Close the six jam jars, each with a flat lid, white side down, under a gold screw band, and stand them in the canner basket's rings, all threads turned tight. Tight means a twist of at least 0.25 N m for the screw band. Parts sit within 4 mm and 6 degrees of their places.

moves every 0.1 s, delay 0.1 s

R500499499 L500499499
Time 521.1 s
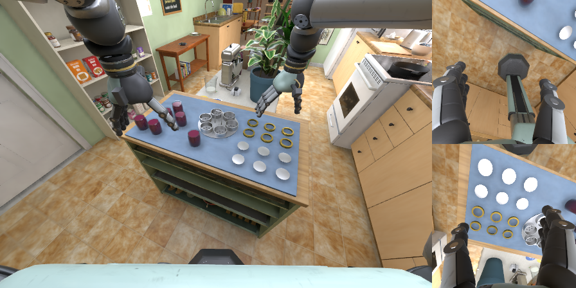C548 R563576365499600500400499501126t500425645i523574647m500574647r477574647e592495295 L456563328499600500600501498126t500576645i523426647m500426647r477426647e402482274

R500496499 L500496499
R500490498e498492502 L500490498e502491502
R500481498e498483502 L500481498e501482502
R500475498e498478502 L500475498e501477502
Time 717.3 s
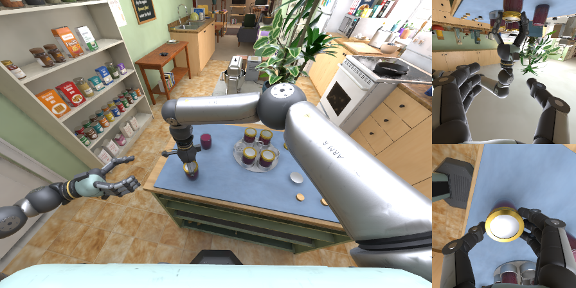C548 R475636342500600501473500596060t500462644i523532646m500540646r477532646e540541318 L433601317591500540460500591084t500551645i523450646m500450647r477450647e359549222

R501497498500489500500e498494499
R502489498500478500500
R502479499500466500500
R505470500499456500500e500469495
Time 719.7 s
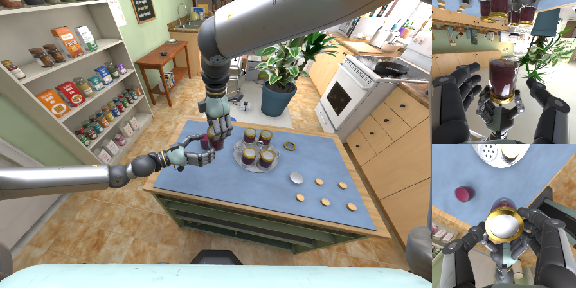C548 R504586348500600500549500413060t500461644i523532647m500540646r477532646e556487294 L499600345592500540460500592080t500550645i523452646m500452647r477452647e374563285

L518498506t500489500i500511500m500511500r500511500
L510499503i500505500m500511500r500511500
L505499500t500494500i500505500m500505500r500505500
Lt500501500i500499500m500499500r500499500
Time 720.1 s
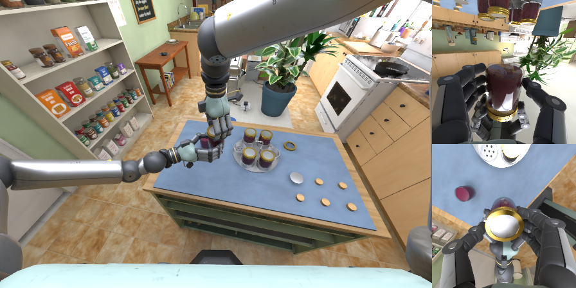C548 R504586348500600500549500413060t500461644i523532647m500539647r477532647e557487294 L505600347592500540460501592063t500541645i523460646m500461647r477461647e378564289

Lt500491499i500505500m500505500r500505500
L501499499501500500500t500480496i500510499m500511499r500511499
Lt500472493i500515498m500516498r500516498
R502498498500500500500 Lt500474494
R502498498500502500500 Lt500475494i500515498m500516497r500516497
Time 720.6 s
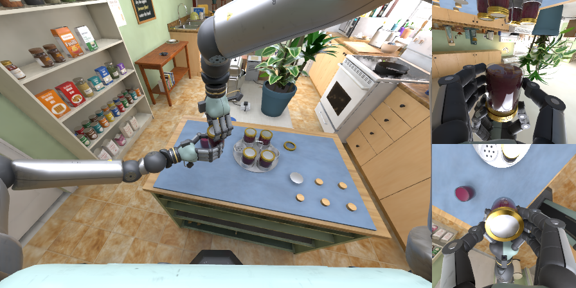C548 R504586348501600500550500413060t500461644i523532647m500539647r477532647e557486294 L505600347592500540460500592060t500539645i523461646m500461647r477461647e378564289

R502499498500512500500 Lt500477495i500514498m500515498r500515498
R501499498500524500500 Lt500479495i500513498m500514498r500514498
R501500498500539500500 Lt500480496m500513498r500513498
R502500498500551501500
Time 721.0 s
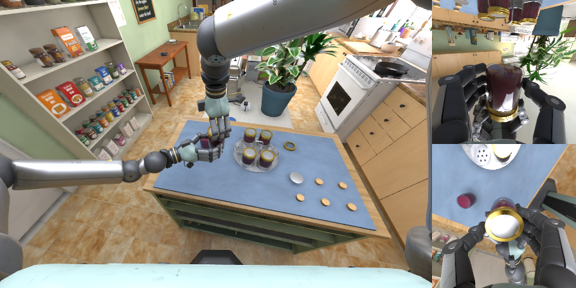C548 R504586348501600501517500401060t500461644i523532647m500539647r477532647e558489296 L505600347592500540460500592060t500539645i523462646m500462647r477462647e378564289

R502500498500556501500 Lt500481496i500512498
R502500498500558500500e505514512
R502500497500558500500 Lm500512498r500512498
R501500496500558500500 Li500511499
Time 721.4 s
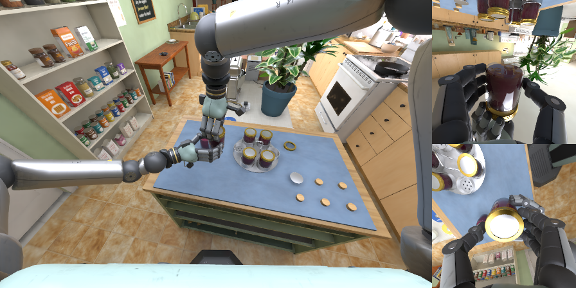C548 R504587348500600501438501422060t500461644i523532647m500539647r477532647e562494301 L505600347592500540460500592060t500539645i523462646m500462647r477462647e378564289

R501500497500557501500e503514510
R501500497500557501500
R501500497500555501500e500507505
R501500497499551501500e498503503
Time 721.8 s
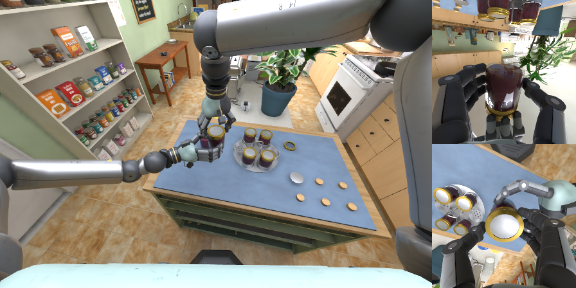C548 R504587348500600501400500495060t500461644i523532647m500539647r477532646e565499304 L505600347592500540460500592060t500539645i523462646m500462646r477462647e378564289

R501500497500539500500e496499500
R501500498500528500500e496499499
R501500498500520500500
R501499498500516501500
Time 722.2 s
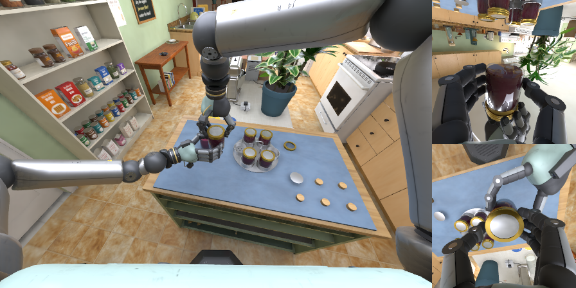C548 R504587348501600500408500540060t500461644i523532647m500539647r477532646e564498304 L505600347592500540460500592060t500539645i523462646m500462646r477462647e378564289

R501500498500514501500
R502500498499513500500
R501500498499514500500e495499500
R501500497500514500500e495495497
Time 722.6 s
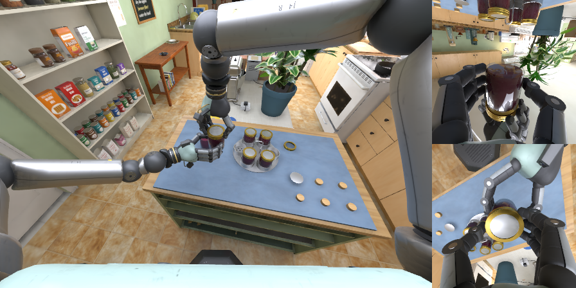C548 R504587348500600500418500558060t500461644i523532647m500540647r477532646e564499304 L505600347592500539461500592060t500539645i523462646m500462646r477462646e378564289

R501498498500497500500e499504502 L501499498500500500500
Re500507505
hold
hold
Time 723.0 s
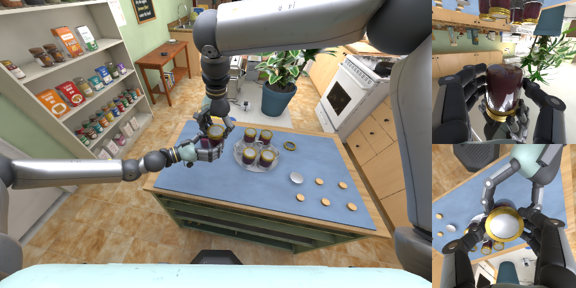C548 R504587348500600500417500555060t500461644i523532647m500540647r477532646e565500305 L505600347592500539461500592060t500540645i523462646m500462646r477462646e378564289

hold
L500499498t500486498i500508499m500508499r500508499
R501498498 Lt500496500i500502500m500502500r500502500
L500499498t500501500i500499500m500499500r500499500
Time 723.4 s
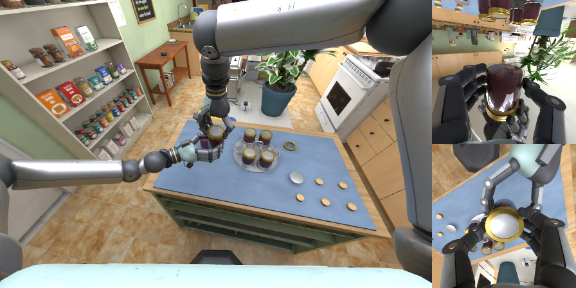C548 R504587348500600500417500555060t500461644i523532647m500540647r477532646e565500305 L505600347592500539461500592061t500540645i523462646m500462646r477462646e378564289

L499499498
L495499496t500501500i500499500m500499500r500499500
R503498498500499500500 L490499493i500499500r500499500
R508499500500493500500 L479500489t500503500i500497500m500497500r500497500
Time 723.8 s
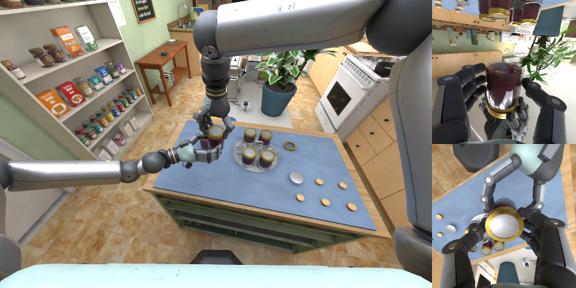C548 R504587348500600500417500555060t500461644i523532647m500539647r477532646e565500305 L502600345592500539461500592064t500542645i523460646m500460646r477460646e376563287

R514501502500484500500 L469500484t500507500i500494500m500493500r500494500
R522504504500475500500 L461500480t500510500i500491500m500490500r500491500
R528505505500468500500 L457500478r500492500
R532505506500465500500e515495494 L455500477500500500500
